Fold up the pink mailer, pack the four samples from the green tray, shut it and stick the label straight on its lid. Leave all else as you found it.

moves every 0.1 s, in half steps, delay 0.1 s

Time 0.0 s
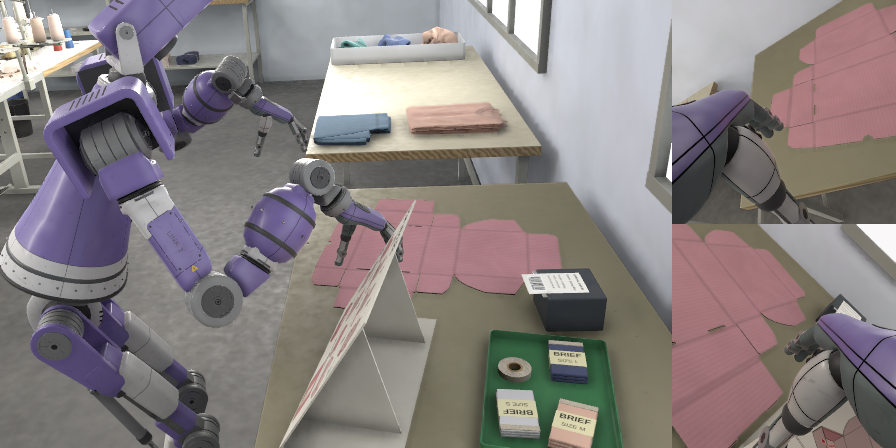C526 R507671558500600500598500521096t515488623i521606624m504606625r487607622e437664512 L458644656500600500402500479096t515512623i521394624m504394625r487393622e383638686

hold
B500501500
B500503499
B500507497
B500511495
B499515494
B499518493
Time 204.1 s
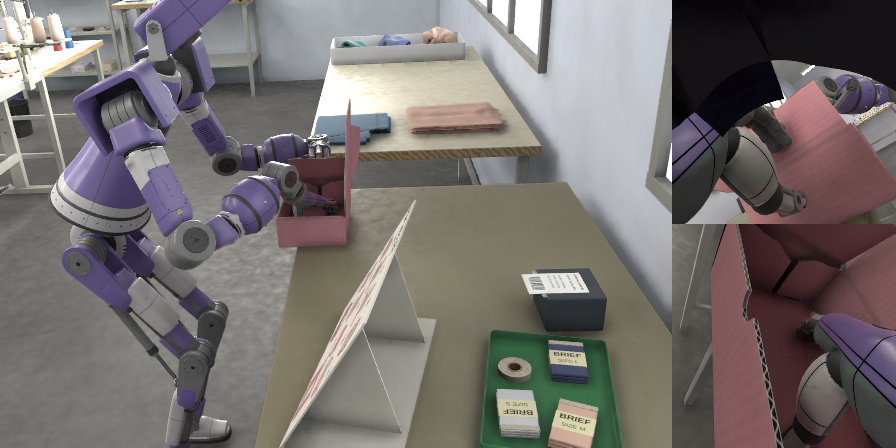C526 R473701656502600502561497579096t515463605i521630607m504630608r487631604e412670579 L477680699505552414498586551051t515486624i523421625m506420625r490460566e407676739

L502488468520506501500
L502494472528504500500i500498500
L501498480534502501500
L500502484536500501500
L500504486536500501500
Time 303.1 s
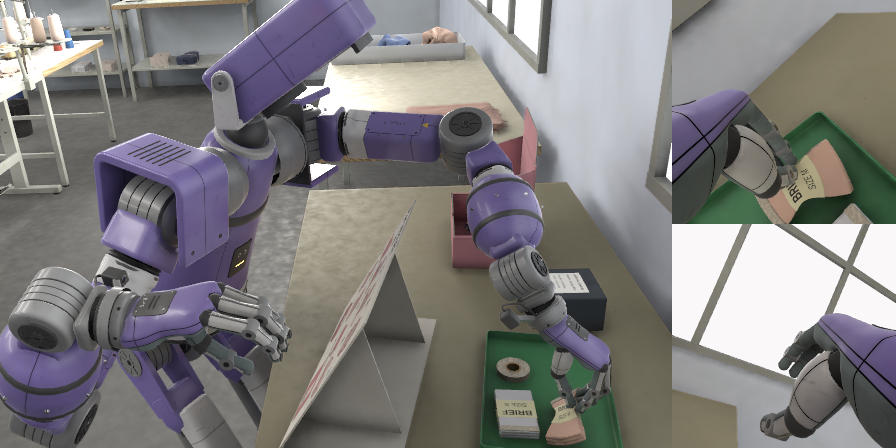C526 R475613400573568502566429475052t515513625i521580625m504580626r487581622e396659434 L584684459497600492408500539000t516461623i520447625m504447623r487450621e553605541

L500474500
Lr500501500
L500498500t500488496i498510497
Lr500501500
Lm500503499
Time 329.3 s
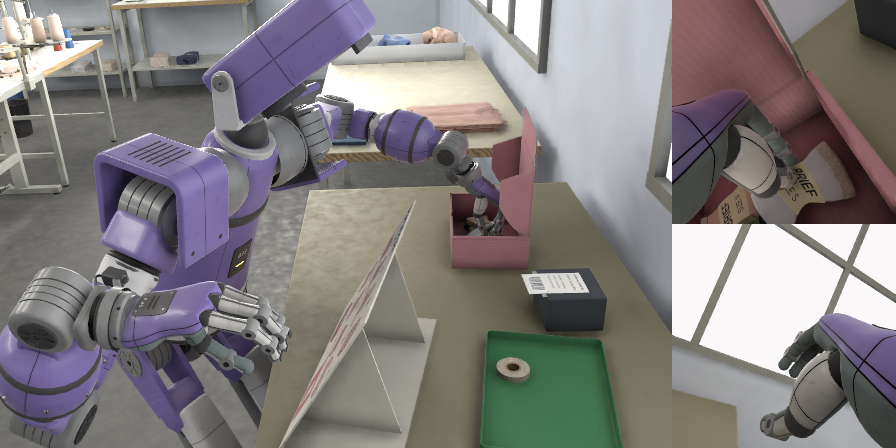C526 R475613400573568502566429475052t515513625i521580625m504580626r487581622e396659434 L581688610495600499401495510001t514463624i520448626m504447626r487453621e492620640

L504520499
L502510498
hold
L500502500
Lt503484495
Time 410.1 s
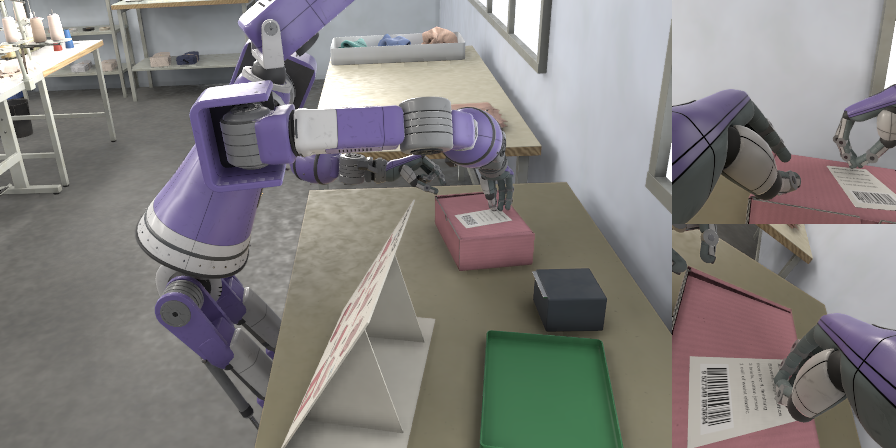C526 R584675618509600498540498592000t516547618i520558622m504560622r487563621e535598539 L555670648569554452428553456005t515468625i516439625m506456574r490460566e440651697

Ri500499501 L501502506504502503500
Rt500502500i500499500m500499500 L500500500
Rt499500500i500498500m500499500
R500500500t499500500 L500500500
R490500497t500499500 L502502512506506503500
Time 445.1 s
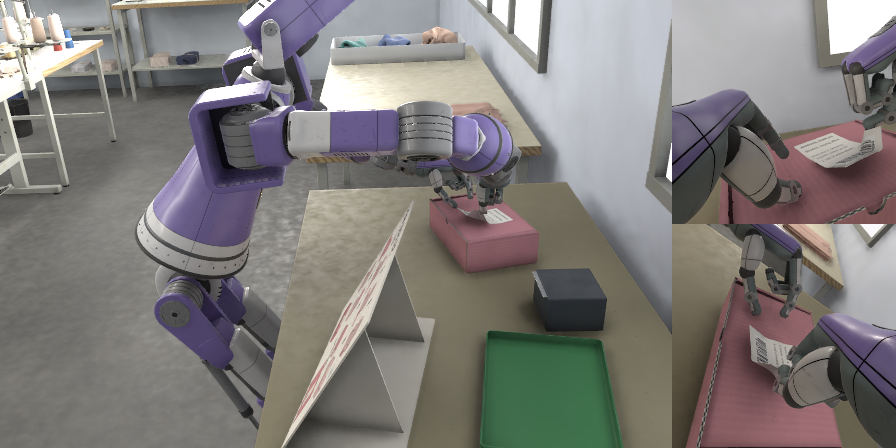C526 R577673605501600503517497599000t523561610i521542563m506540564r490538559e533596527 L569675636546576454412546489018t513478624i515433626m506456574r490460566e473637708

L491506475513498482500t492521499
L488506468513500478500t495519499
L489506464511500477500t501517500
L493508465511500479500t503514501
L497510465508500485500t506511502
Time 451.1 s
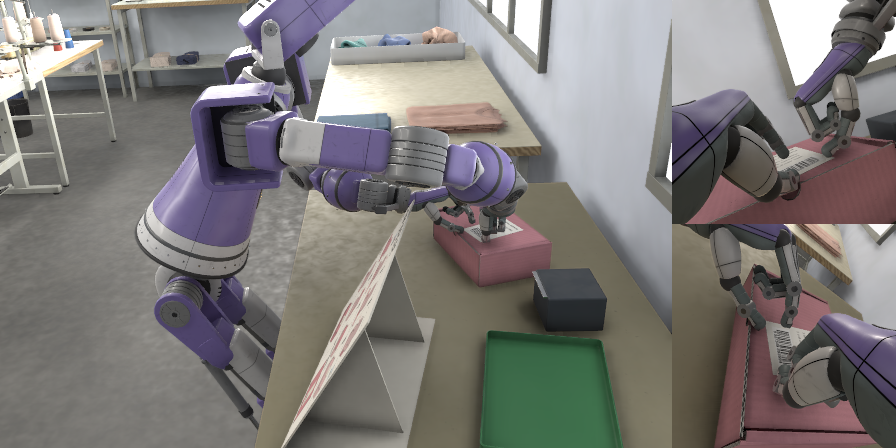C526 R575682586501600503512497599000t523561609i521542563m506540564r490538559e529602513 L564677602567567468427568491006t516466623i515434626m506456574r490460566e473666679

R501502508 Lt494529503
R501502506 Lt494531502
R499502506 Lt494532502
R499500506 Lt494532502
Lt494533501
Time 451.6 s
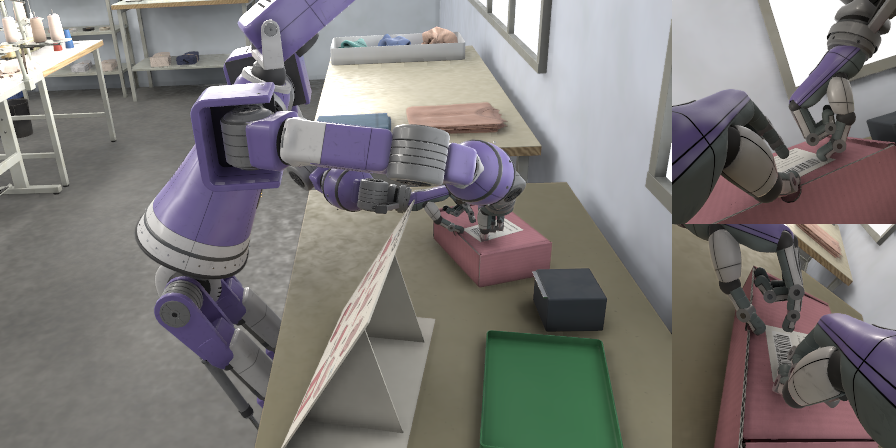C526 R575682588501600503512497599000t523561609i521542563m506540564r490538559e529602514 L565676602567567468427568491007t516467623i515434626m506456574r490460566e473666679

R502500502 Lt494534501
Lt494535501
Lt493536501
Lt493537500
hold
hold
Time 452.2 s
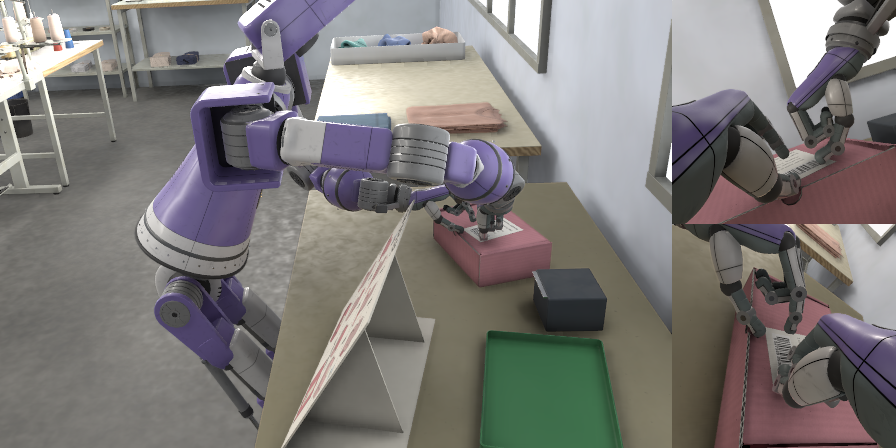C526 R574682589501600503512497599000t523561609i521542563m506540564r490538559e529602514 L565676602567567468428568490010t516469624i515434626m506456574r490460566e474666679

R503500494
R506500489 Lt493535500
R508500483
R509500479
R509502481
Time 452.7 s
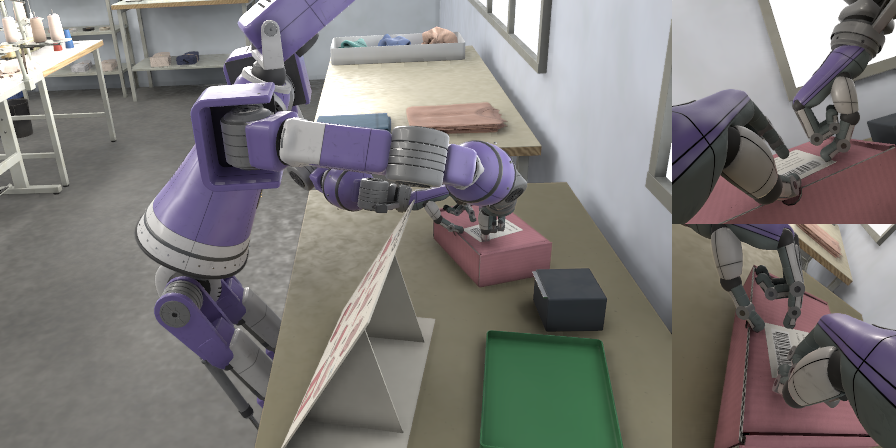C526 R575681586501600503512497599000t523561609i521542563m506540564r490538559e529602513 L565676602567567468428568490010t516470623i515434626m506456574r490460566e474666679

R506504489e498498498
R503506496 Lt493534500
R502508500
R500508502
R499506506
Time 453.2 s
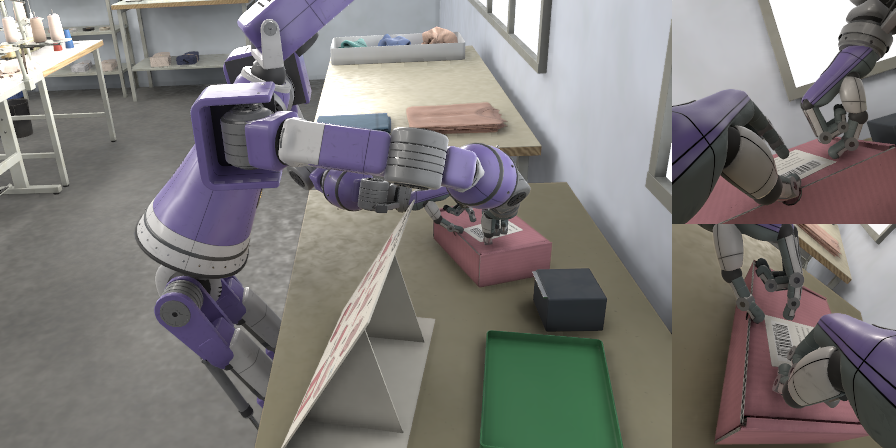C526 R576682584501600503512496599000t524561608i521542563m506540564r490538559e528603512 L565676602567567468428568490010t516470623i515434626m506456574r490460566e473666679

R499504508
R499504510
R497506510t501503498
R496506512t501504497 Lt494533501
R496506514
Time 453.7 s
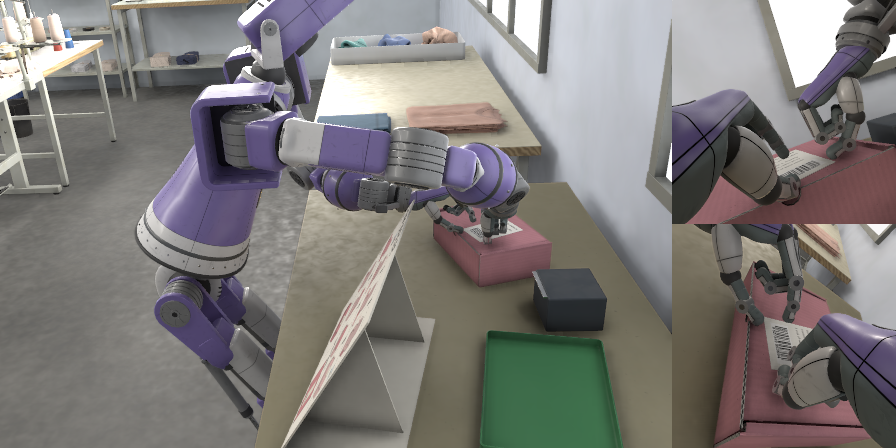C526 R576682585501600504513496599000t523560609i521542563m506540564r490538559e528602512 L565676602567567468428568491010t515470623i515434626m506456574r490460566e474666679

R496506516
R494508517
hold
R496506512t502505497 Lt497533501
Lt498533501
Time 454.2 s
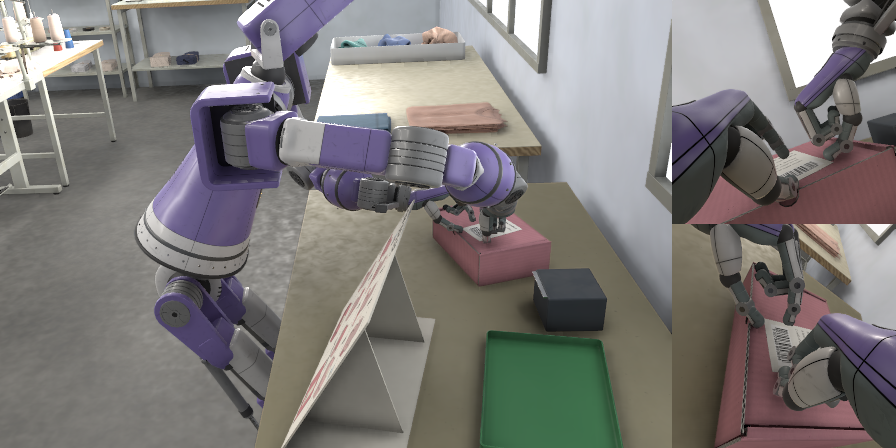C526 R575682586501600504513496599000t522559609i521542563m506540564r490538559e529602513 L564676602567567469428568491010t513470623i515434626m506456574r490460566e473666679

hold
Lt499533501
hold
Lt500533501
hold
Lt500533501
R497504506
R499502504 Lt500533501
R500500502t502506496
R502498500500500500500 Lt500534501
R502494500t501505496
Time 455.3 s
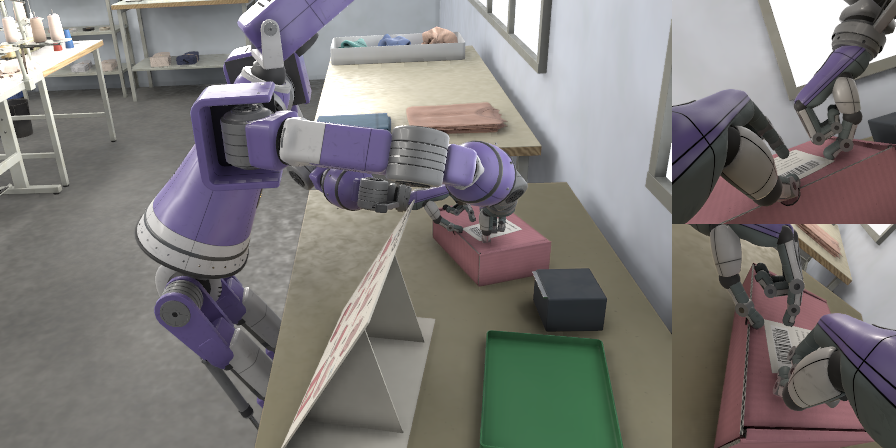C526 R575682586501600503513497599000t522559609i521542563m506540564r490538559e529602513 L565676603567567469428568491010t515470623i515434626m506456574r490460566e473666679

R502492500
R500490502
R502490502
R502490502 Lt500534502
R502490502
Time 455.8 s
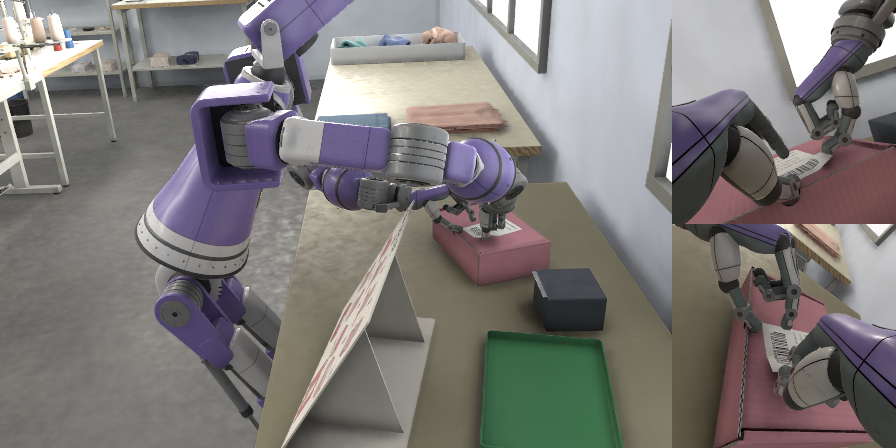C526 R575680587501600503513497599000t522560609i521542563m506540564r490538559e529601513 L565676603567567469427568491011t515471623i515434626m506456574r490460566e474666679

R502490502
R503490504
R503490504t500504497 Lt500534500
R506490503
R508490503 Lt501533500
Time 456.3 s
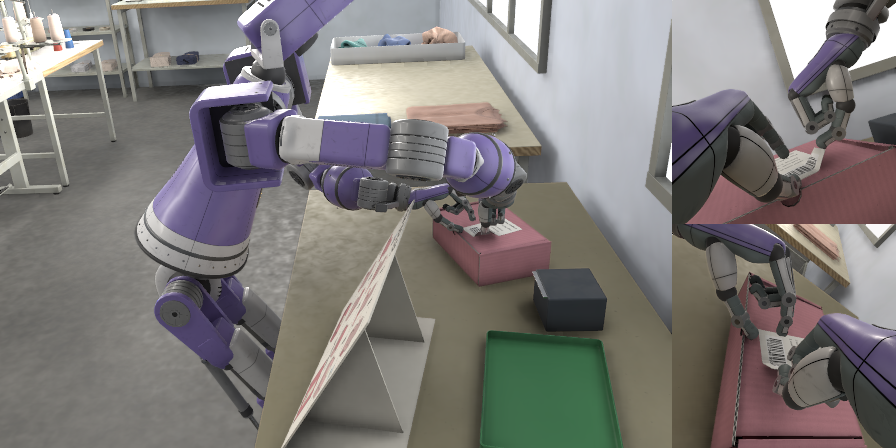C526 R575677588501600503513497599000t523560608i521542563m506540564r490538559e529599513 L565676603567567469428568491011t515470624i515434626m506456574r490460566e473666679

R512490504t500504497e503488508 Lt500532501
R511490506e505490511 Lt500532501
R509494507
R509494505
R510494503
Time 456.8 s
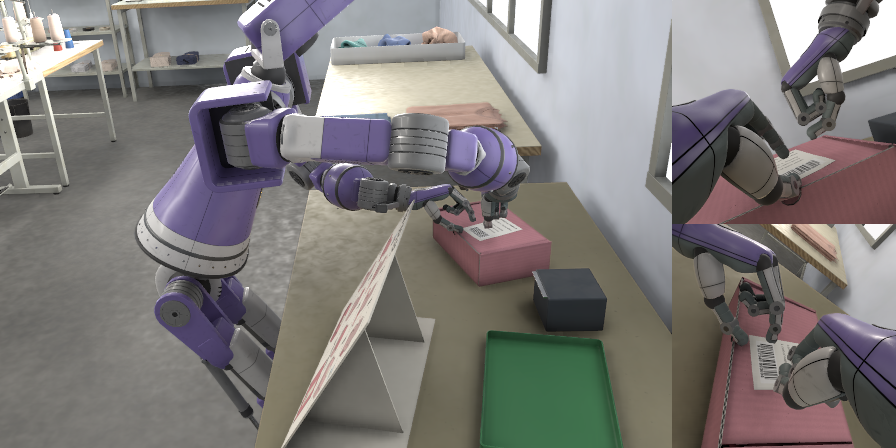C526 R577674589501600503513497599000t523561607i521542563m506540564r490538559e530597515 L565676603567567469428568491010t516470623i515434626m506456574r490460566e473666679

R510494503 Lt499533501
R510494503
R510496501
R508496501 Lt499533502
R506498501
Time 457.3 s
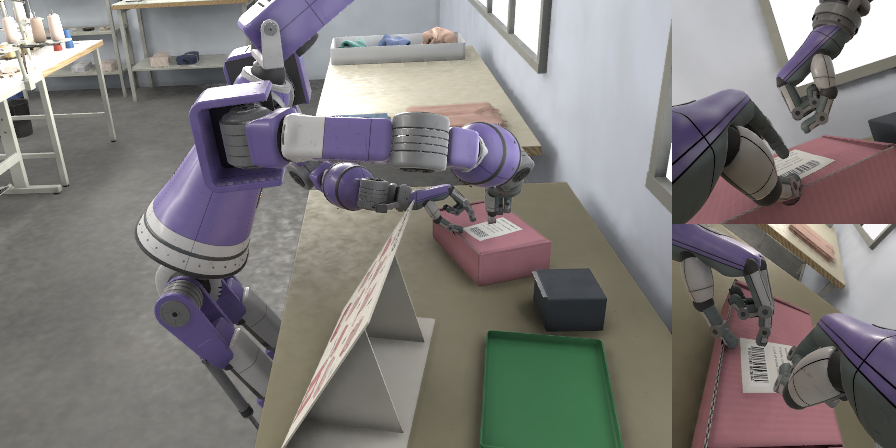C526 R579672590501600503513497599000t523561607i521542563m506540564r490538559e530597516 L565676603567567469428568491011t516470623i515434626m506456574r490460566e474666679

hold
Lt499533501
Lt499534501
L501524496
hold
hold
R504502499 Lt498534501
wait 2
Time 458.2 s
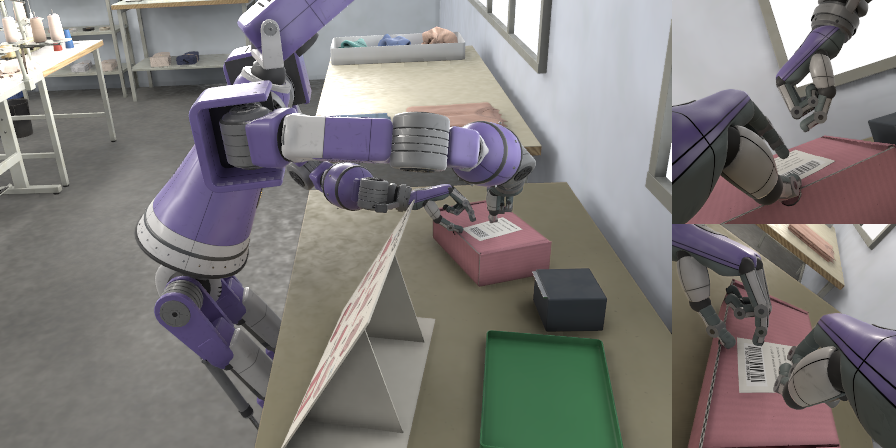C526 R580672590501600503513497599000t523561607i521542563m506540564r490538559e530597517 L565676603567567469428568491010t516470623i515434626m506456574r490460566e473666679

hold
R499508494
R496516485
R493526477
R492532473
R491532475
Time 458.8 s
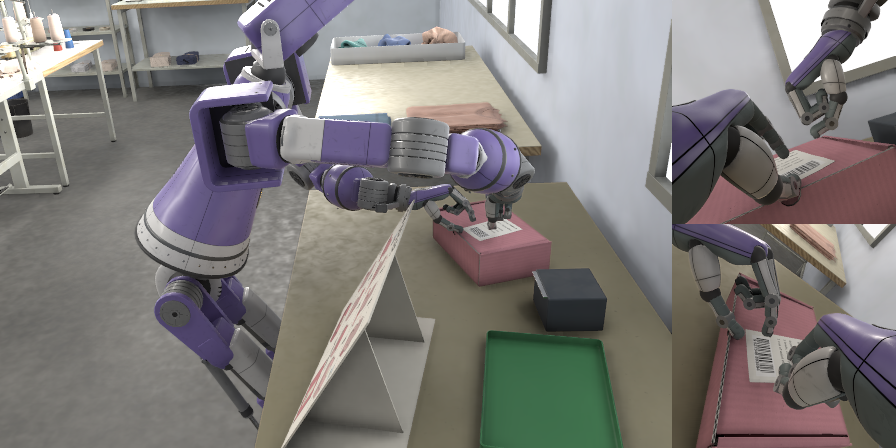C526 R578676587501600503513496599000t523561607i521542563m506540564r490538559e529599515 L565676603567567469428568491010t516470623i515434626m506456574r490460566e473666679

R492528481
R497524490
R500520498
R502516500
R502510500e503498506
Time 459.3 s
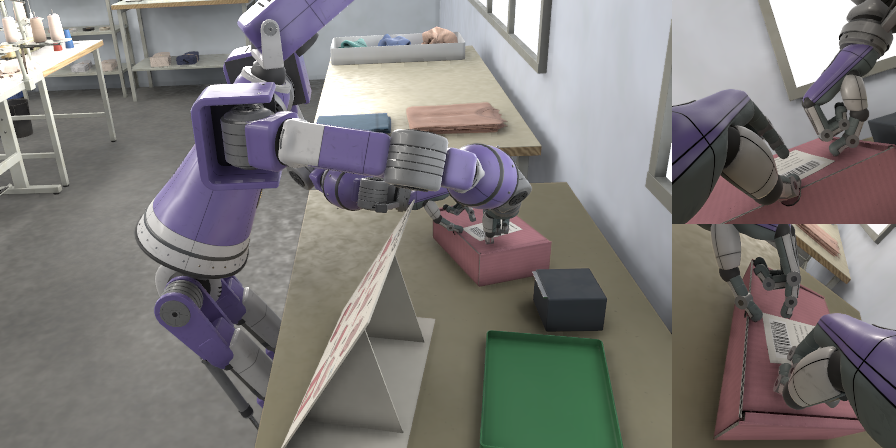C526 R576682584501600503513496599000t523561607i521542563m506540564r490538559e528603512 L565676603567567469428568491010t516470623i515434626m506456574r490460566e473666679

R501504504
R499504506
R499504506
R499504508
R497504508
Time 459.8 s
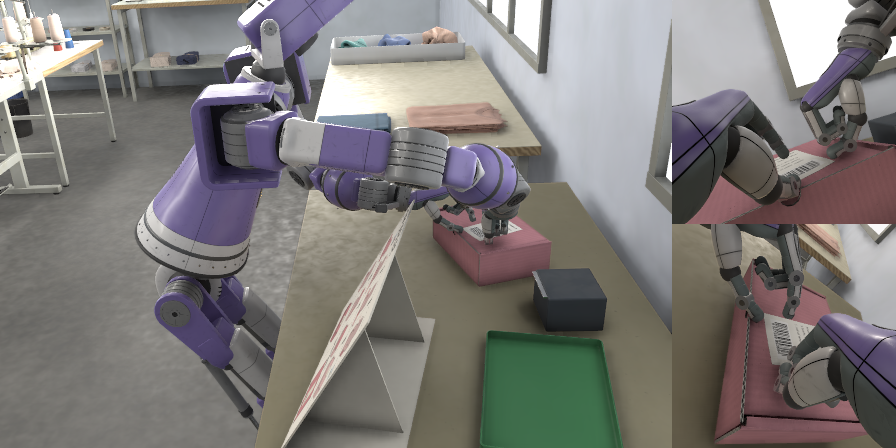C526 R576682585501600504513496599000t523562607i521542563m506540564r490538559e529603513 L565676603567567469428568491011t515470623i515434626m506456574r490460566e473666679

R497504508
R497504508
R497504510
R496504512
R496506512
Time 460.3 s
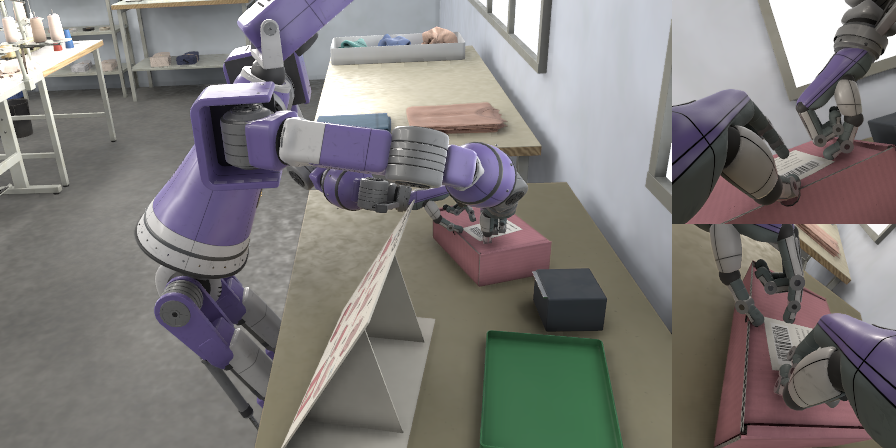C526 R576682586501600504513496599000t522560608i521542563m506540564r490538559e529602513 L565676603567567469428568491010t515470623i515434626m506456574r490460566e473666679

R496506512
hold
Lt499535501
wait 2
Lt500535500
R497506508
R497504506
R499502504 Lt500533501
R499500504 Lt500532501
R500498502 Lt500531501
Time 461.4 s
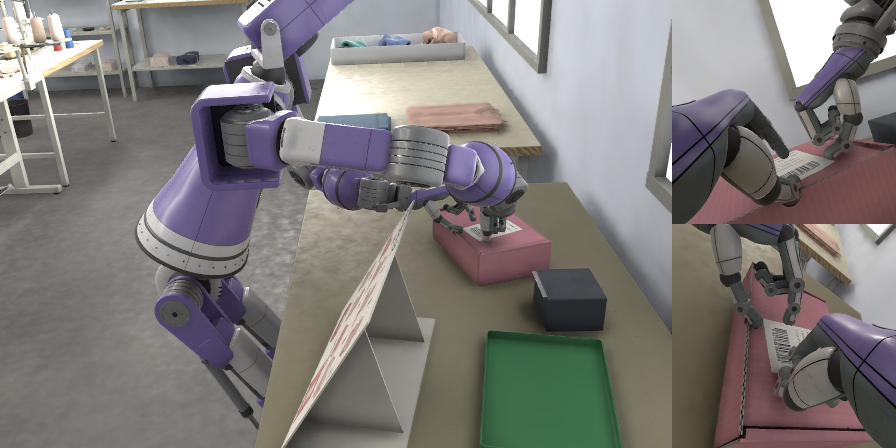C526 R576682586501600504513496599000t522559609i521542563m506540564r490538559e529602513 L565676603567567469427568491011t516471623i515434626m506456574r490460566e474666679

R499496504
R499494504t501505496
R499492504
R499492504 Lt499531501
R499492504
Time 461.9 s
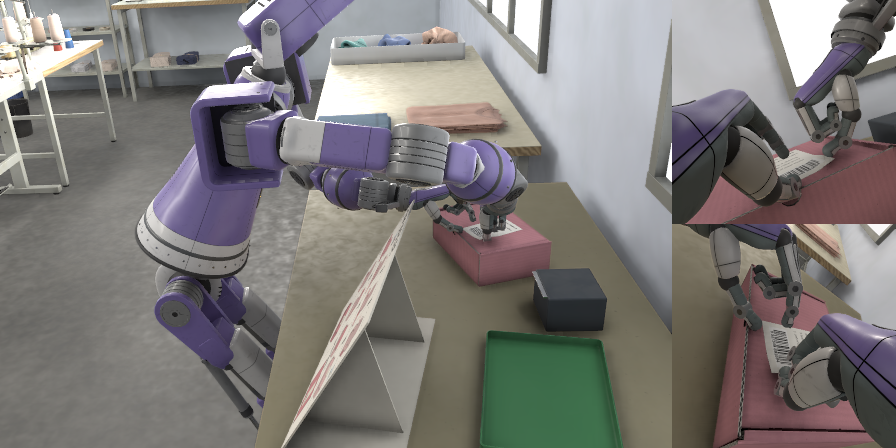C526 R575681587501600503513497599000t521559609i521542563m506540564r490538559e529601513 L565676603567567469427568491011t516471623i515434626m506456574r490460566e474666679

R499492506
R499492506t501505496
R501492506
R501494506 Lt499530502
R501494506
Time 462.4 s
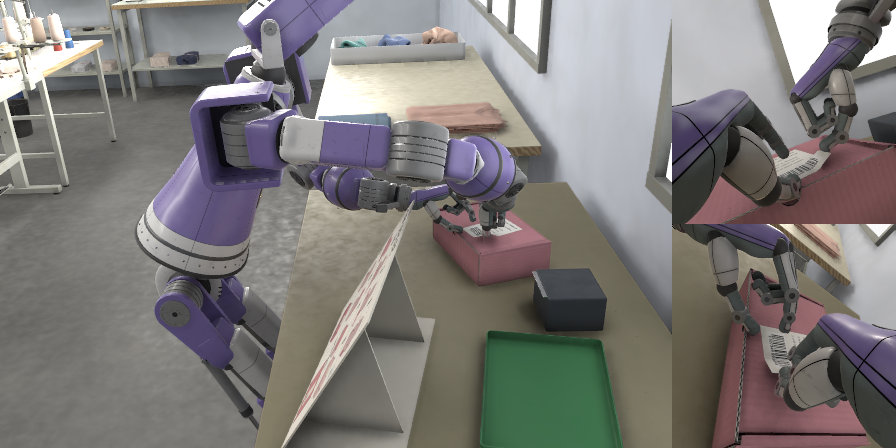C526 R575679587501600503513497599000t521559609i521542563m506540564r490538559e529600513 L565676603567567469427568491011t516471623i515434626m506456574r490460566e474666679

R501492506
R501492508
R501494506
R501496504
Lt499531502
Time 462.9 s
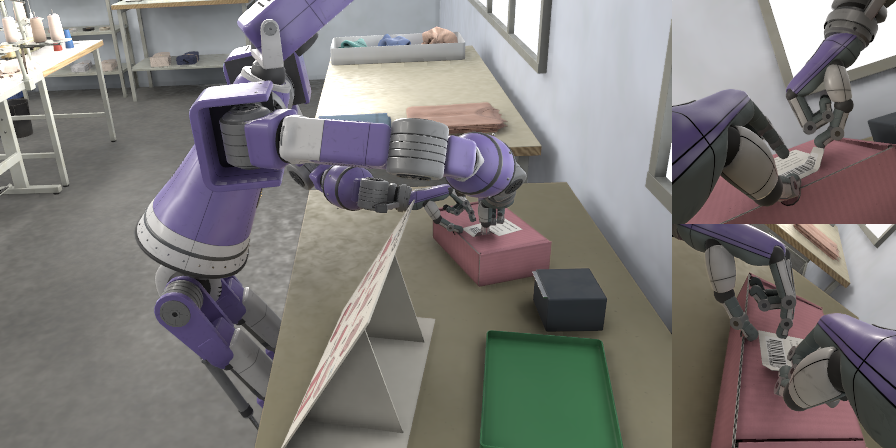C526 R575678588501600503513497599000t522560608i521542563m506540564r490538559e529599513 L565676603567567469428568491010t516470623i515434626m506456574r490460566e473666679

hold
hold
Lt498532502
R504498503 Lt498532501
R504498503 Lt498533501
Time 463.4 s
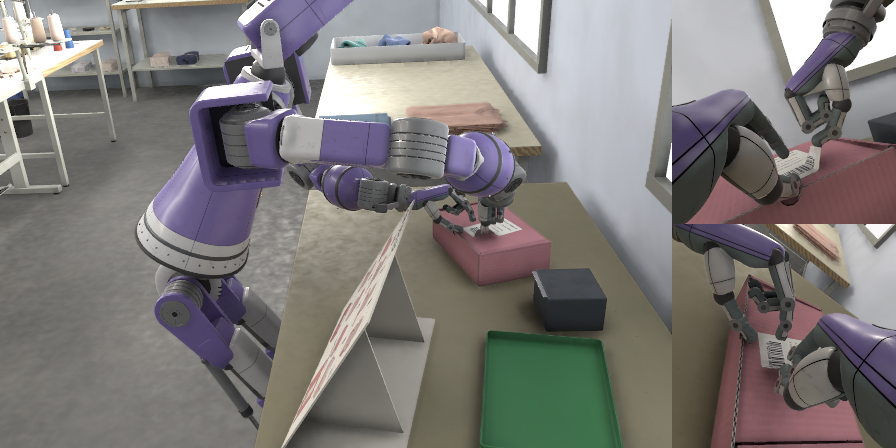C526 R575677589501600503513497599000t522561607i521542563m506540564r490538559e529599514 L565676603567567469428568491010t516470623i515434626m506456574r490460566e473666679

R502498502
R502498502
R502498502
R504498503 Lt498534501
R504498503
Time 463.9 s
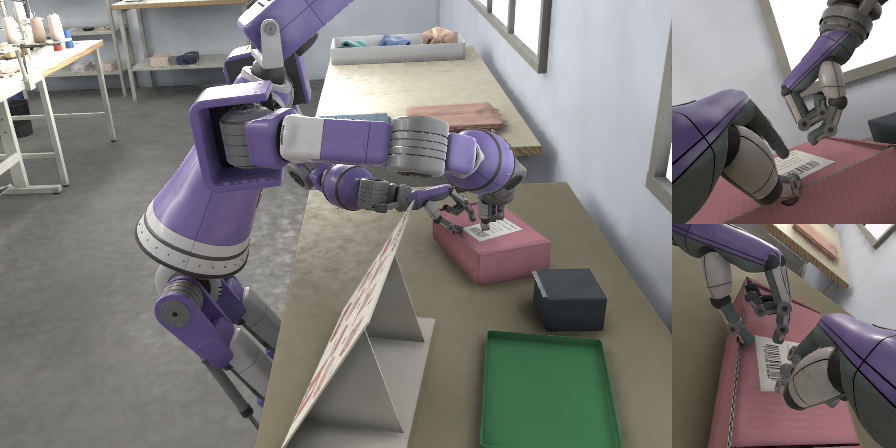C526 R575676589501600503513497599000t522561607i521542563m506540564r490538559e529598514 L565676603567567469428568491010t516470623i515434626m506456574r490460566e473666679

R506498503
R506498501
R504498501
R504498501 Lt497535501
hold
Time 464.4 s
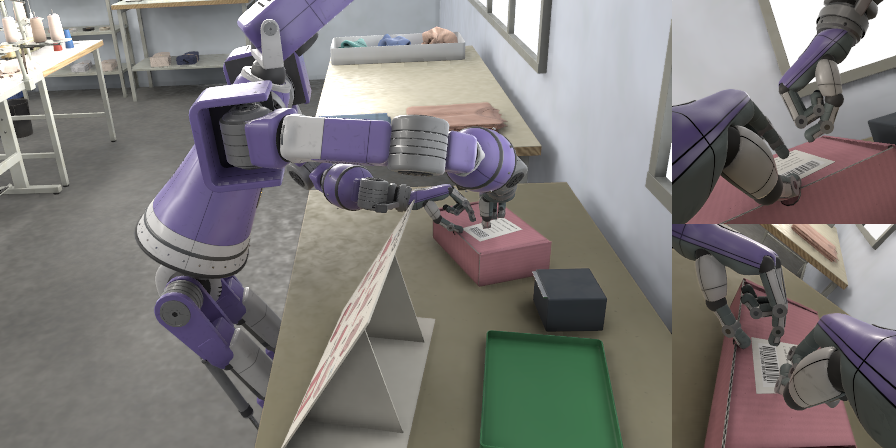C526 R576675590501600503513496599000t522561607i521542563m506540564r490538559e529598515 L565676603567567469428568491010t516470623i515434626m506456574r490460566e473666679

R504500501
Lt497535500
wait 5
Lt498533501
hold
hold
L500520498
L500512498
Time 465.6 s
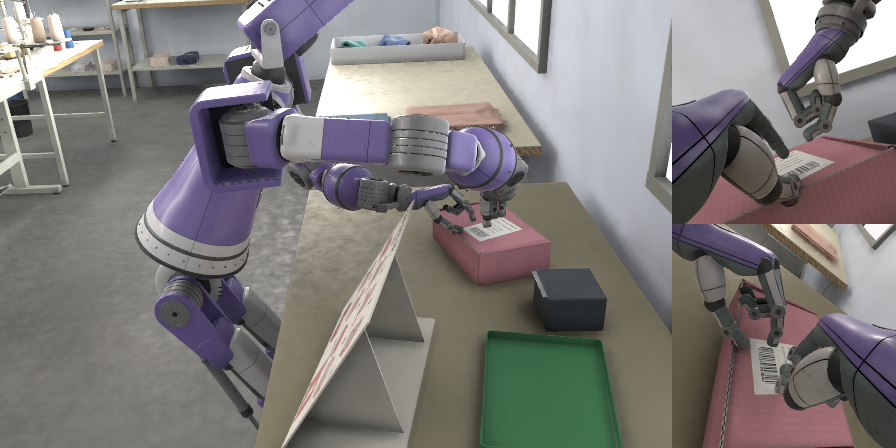C526 R576675590501600503513497599000t522561607i521542563m506540564r490538559e530598515 L565676603567567469428568491011t516471623i515434626m506456574r490460566e474666679

L500502498
L498492498t498531500
L496488497
L500490502499498504500t497521499
L503496510497498508500t497513500
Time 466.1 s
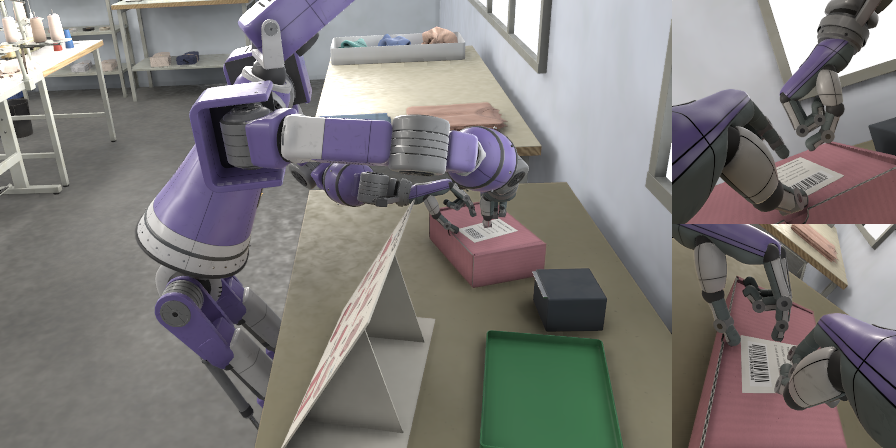C526 R576675590501600503513496599000t522561607i521542563m506540564r490538559e530598515 L565672602567568469427567491029t516489625i515434626m506456574r490460566e475666679

L505500523492496513500t497505500e509486521
L509504538485494520500t496499500
L510504544482494526500t496494500
R494504501 L509506538485494522500t496490500
R486506502e500490500 L505510525490496515500t500486500
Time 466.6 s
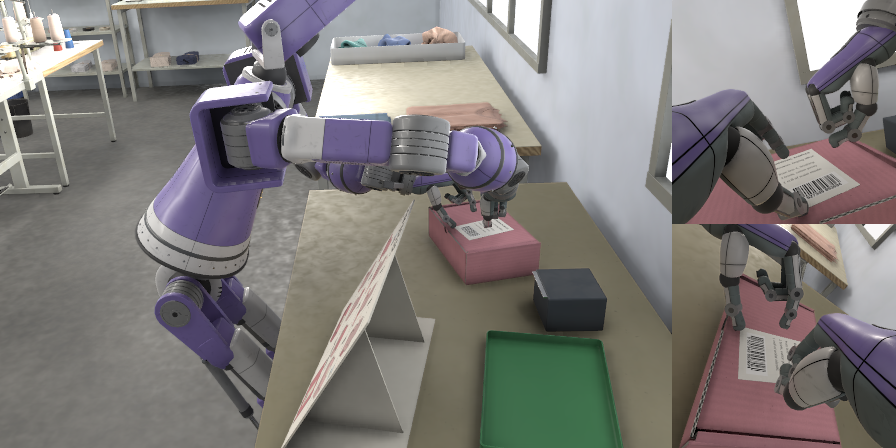C526 R576675590501600503513496599000t522561607i521542563m506540564r490538559e530598515 L566672610556574464417553480030t513490625i515434626m506456574r490460566e477662685

R477508503 L502518512t502486499
R475510505 L499522504t503489499
R473514504 L500522500
R475514503 L500522500t500498500
R481516504 L502520500
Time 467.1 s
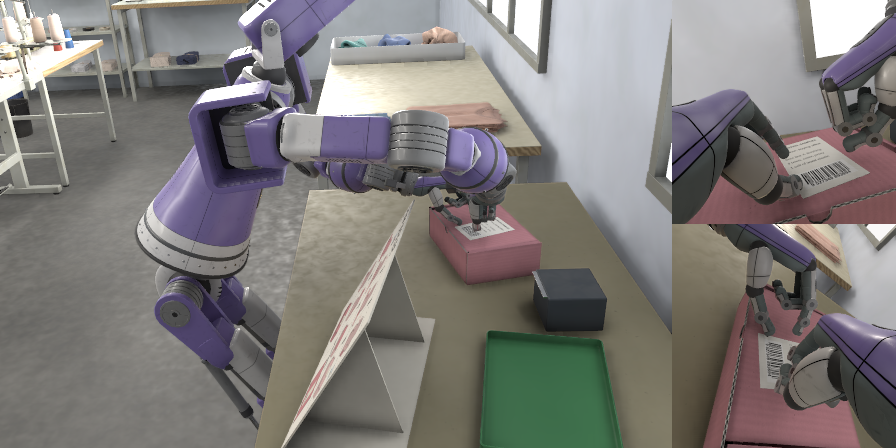C526 R570677591501600503513497599000t522561607i521542563m506540564r490538559e529596514 L566676612554575462416549478010t517470624i515434626m506456574r490460566e476661686

R490518503 L502518500
R496518501 Lt496508502
R500514500 L502514498t495510502
R502508500 Lt494512503
Lt493514503
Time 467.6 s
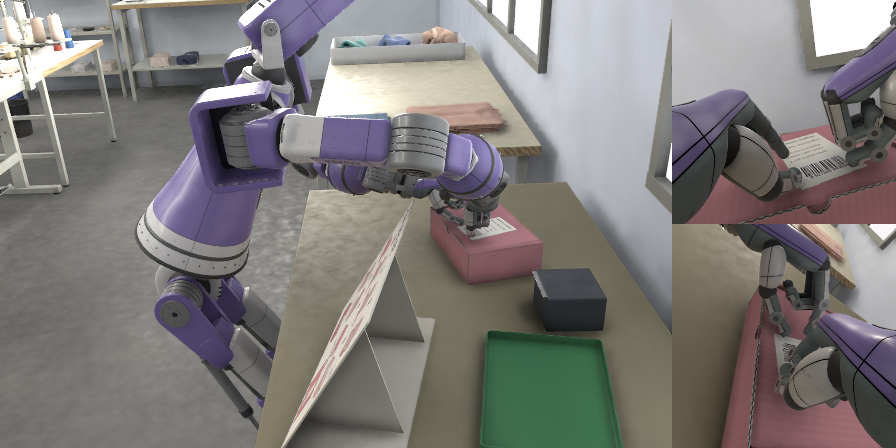C526 R567681591501600503513497599000t522561607i521542563m506540564r490538559e529597514 L566677612554575462416549478005t519465622i515434626m506456574r490460566e475661686

Lt492516503
Lt491517503
Lt491519502
R497500504 Lt490520502
R493500507 Lt490522502
R489500509 Lt490522502
R487500510 Lt489523502
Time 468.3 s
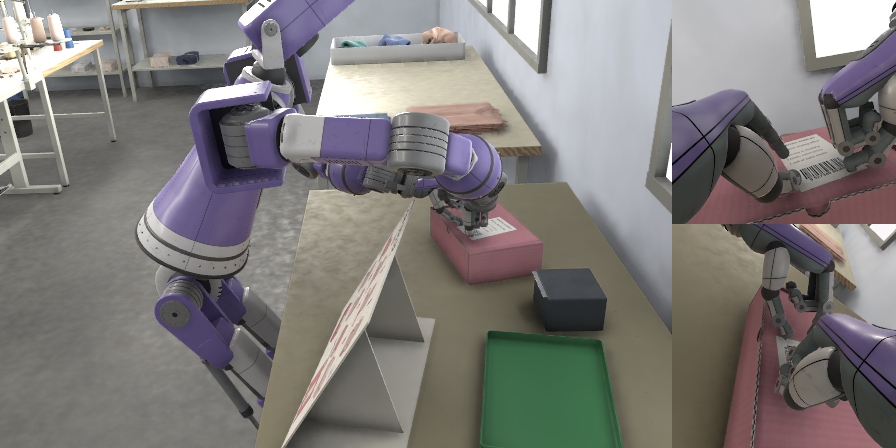C526 R566681592501600503513496599000t522561607i521542563m506540564r490538559e529597514 L566677612554575461416549478007t517467623i515434626m506456574r490460566e475661686

R488500511 Lt489524502
R493504507 Lt488525502
R498510502 Lt488526502
R500512500 Lt488527501
R502512500 Lt487527501
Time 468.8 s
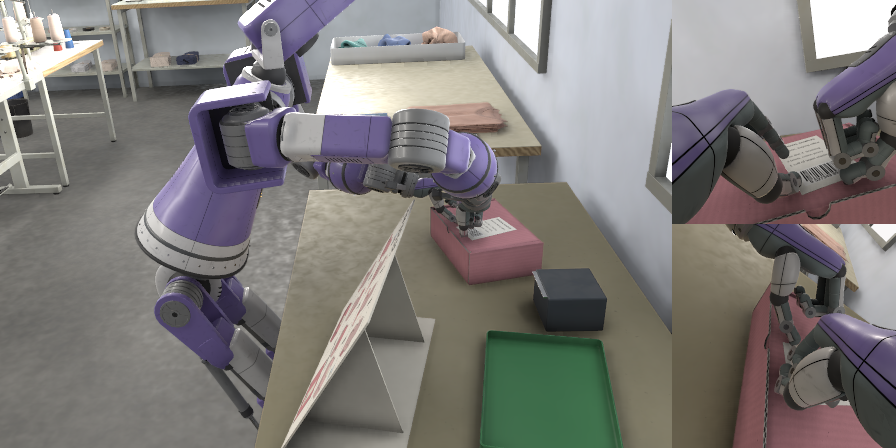C526 R564682594501600503513497599000t522561607i521542563m506540564r490538559e530596515 L567676612554575461416549477009t517469623i515434626m506456574r490460566e475661686

R502508500 Lt487528501
R502506500 Lt487529501
L498516502t487529500
L498508502t487530500
L498500500
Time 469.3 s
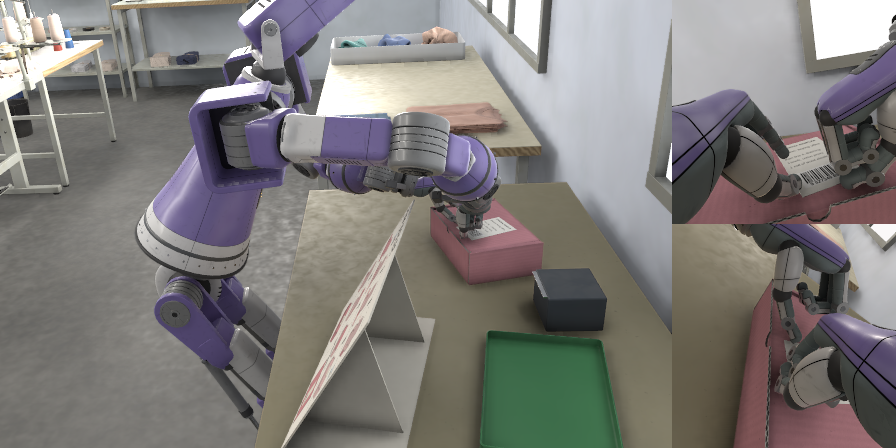C526 R564683594501600504513496599000t522562606i521542563m506540564r490538559e530597515 L567676612554575461416549477012t516471624i515434626m506456574r490460566e475661686

L498494500t488527499
L498492502e509490507
L495496507t493518498e502488512
L494502513t495511499
L492508515t498504500
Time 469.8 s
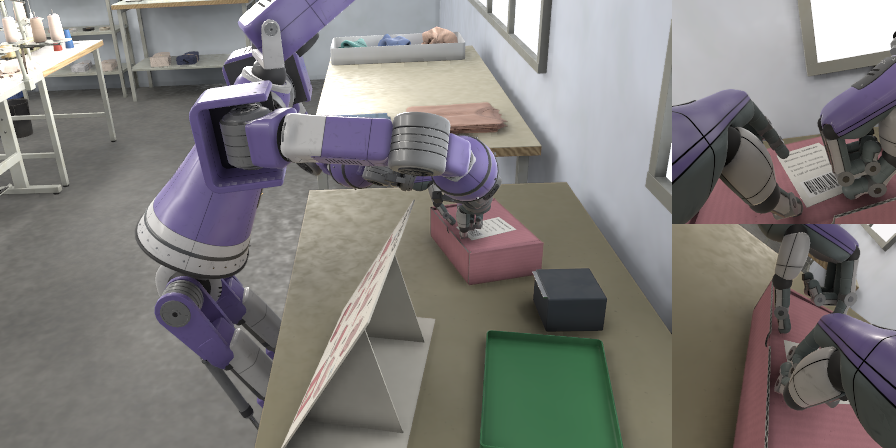C526 R564683594501600504513496599000t522562606i521542563m506540564r490538559e529597515 L566673613554575462416549478030t508490625i515434626m506456574r490460566e477659688

L494510515t498500500
L496514512t499497500
L499520506t498495500
L499526504t497493499
L502532502t497493499
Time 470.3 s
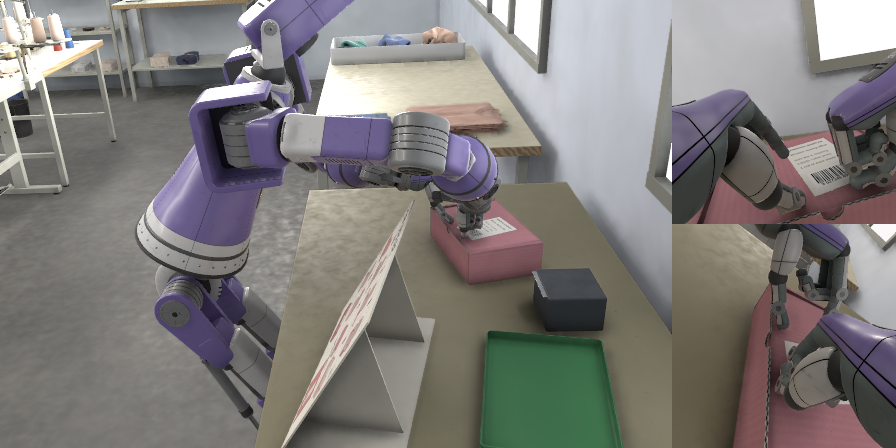C526 R564683594501600504513496599000t522562606i521543563m506540564r490538559e530597515 L564674615553575461415548477024t514484626i515434626m506456574r490460566e474658690

L506532501t496494499
L506528501t495497500
L506524501t493501500
hold
Lt492507501
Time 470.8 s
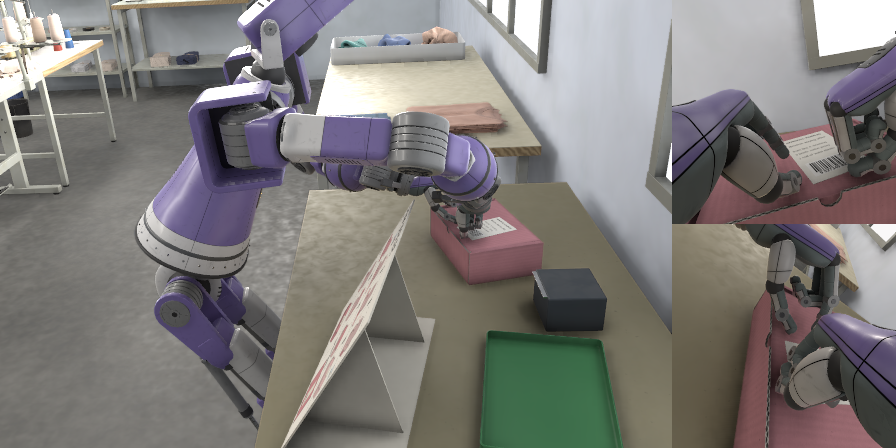C526 R564683594501600504513496599000t522562606i521543563m506540564r490538559e530597515 L564677615553575461415548478007t518467623i515434626m506456574r490460566e473659689

L506514503t491509502
Lt491511502
R502506500 L504514503t491512502
R504506501 L502516502t490513502
R508504503 L500518502t490514502
R510504503 L498518502t490516503
R510506503 Lt489518503
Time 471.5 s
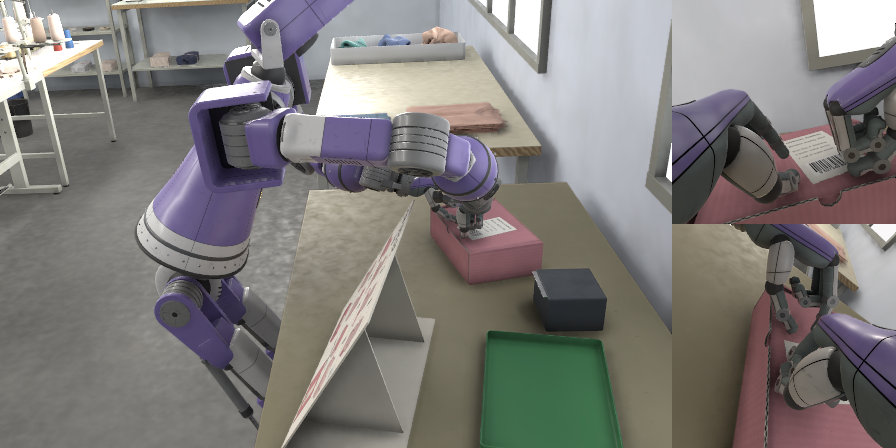C526 R565683594501600504513496599000t523562606i521543563m506540564r490538559e530598515 L564677615554575461416549478006t517465622i515434626m506456574r490460566e472659689

R510506503 L500518502t489520503
R510504503 L500518502t489522503
R512504504 Lt488524502
R512506504 Lt488525502
R510506503e505498511 Lt488527502
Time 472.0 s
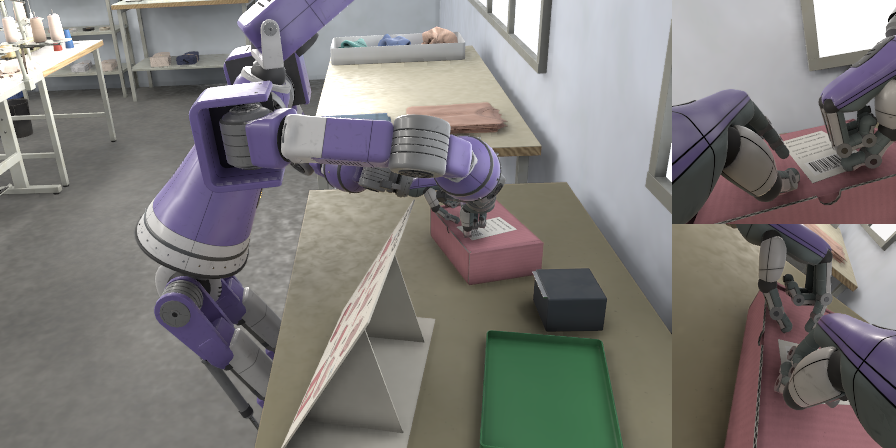C526 R567683595501600504513496599000t523562606i521543563m506540564r490538559e530599516 L564677615554575461416549478005t517465622i515434626m506456574r490460566e472660689

R508506503 Lt487528502
R508506503 Lt487529502
R508506501 Lt487531502
R506506501 Lt487532501
Lt487533501
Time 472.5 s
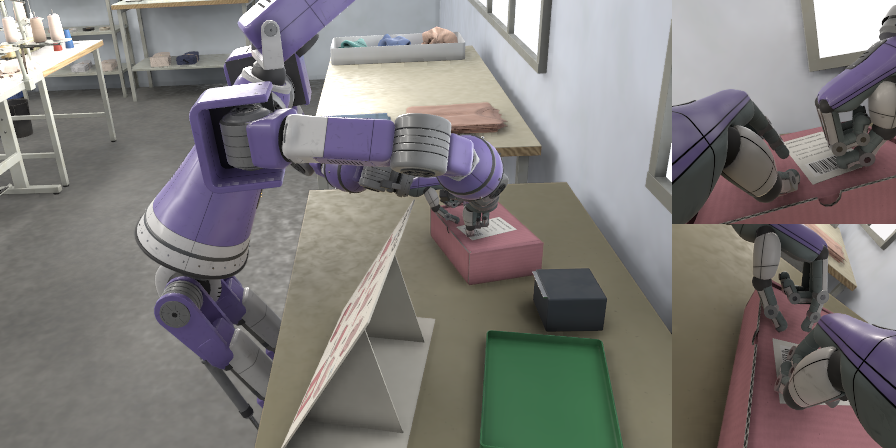C526 R568683596501600504513496599000t523563605i521543563m506540564r490538559e531599518 L564677615554574461416550477006t516466623i515434626m506456574r490460566e472660689

Lt486533500
Lt486534500
Lt486535500
Lt486535500
R502502500 Lt486535500
R502496500 Lt486536500
R500490500498502502500 Lt485536499
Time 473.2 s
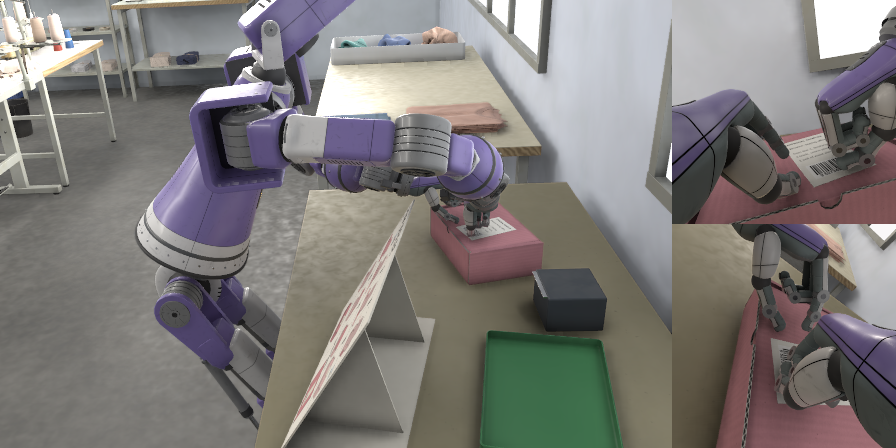C526 R568683596501600504513496599000t523562606i521543563m506540564r490538559e531599518 L564677615555574461416550477008t516468623i515434626m506456574r490460566e472660689

R498486500497506504500
R494486499493512509500
R490492497488520515500e502476512
R488498498485524518500e502480514 Lt486534500
R486500496487526520500e504482517 Lt486533500
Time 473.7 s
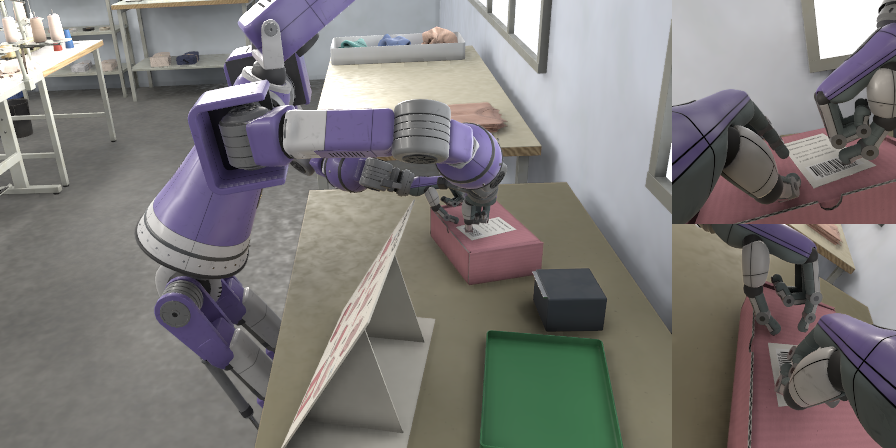C526 R566680595493600498524504597000t522562607i521543563m506540564r490538559e531594519 L564676615555574461416550477010t516470623i515434626m506456574r490460566e472660689

R488500496487526520500e504484517
R488500496485526520500e504488517
R488500496485526520500e502488514
R486500496485524518500e503496510
R490502497490518513500e501502504
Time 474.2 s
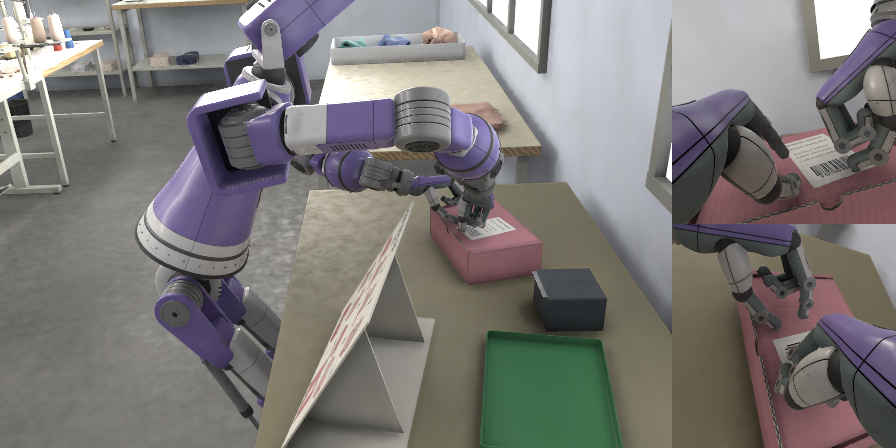C526 R562680593473596489544522587000t522562607i521543563m506540564r490538559e532590523 L564676615555574461416550477010t516470623i515434626m506456574r490460566e472660689

R494506497493512509500e502508502
R500510500 Lt485532499
R500514502
R502512500
R502512500
